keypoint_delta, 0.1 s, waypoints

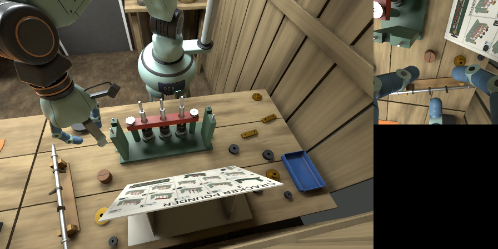R -220 388 229, 2 100 -4, -11 -4 -99, 47, tips 0 -32 146, 28 16 146, -27 16 146. Base. Camera 685, 3 82 57, 100 -4 0

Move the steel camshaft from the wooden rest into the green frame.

R473526490508500503492500496t500500500i501500501m500501500 B500500500
